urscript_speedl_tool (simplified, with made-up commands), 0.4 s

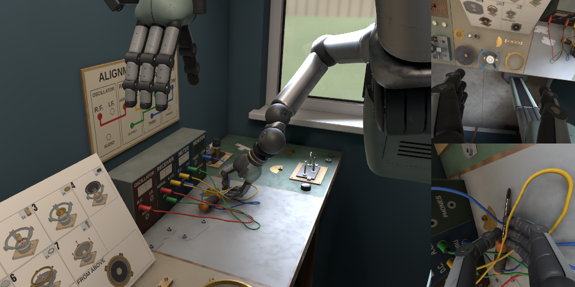R 42 593 1105, -52 81 25, 73 58 -36, 5, tips 0 -11 143, 23 9 145, 0 12 146, -23 9 146. L -64 128 557, 0 100 0, 36 0 93, 126, tips 0 76 145, 23 -74 147, 0 -74 147, -23 -74 147. Base. Camera 622, 0 37 93, 100 0 0

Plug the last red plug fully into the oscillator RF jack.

right: speedl(in_tool([0.003, -0.012, -0.008, -0.80, 0.02, 0.01]), a=5)
right: rq_move(172)
right: set_thumb([0.000, -0.012, 0.000])
right: set_index([0.000, 0.019, 0.000])
right: set_middle([0.000, 0.017, -0.002])
right: set_ring([0.000, 0.037, -0.004])
left: speedl(in_tool([0.001, 0.000, 0.000, 0.00, 0.00, 0.00]), a=5)
left: rq_move(0)
left: set_thumb([0.000, 0.000, 0.000])
left: set_index([0.000, 0.000, 0.000])
left: set_middle([0.000, 0.000, 0.000])
left: set_ring([0.000, 0.000, 0.000])
set_base([0.000, 0.000, 0.000])
